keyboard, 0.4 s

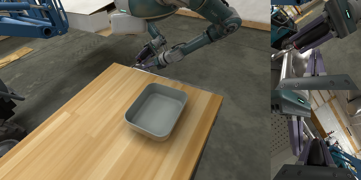R -43 496 745, -57 0 -82, -50 -80 34, 30. L -17 551 752, -67 58 47, 72 35 59, 4. Camera 1395, -9 69 72, 99 14 0

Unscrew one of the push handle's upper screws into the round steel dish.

R> d1 f1 s1 k27 l39 x30 L> x4
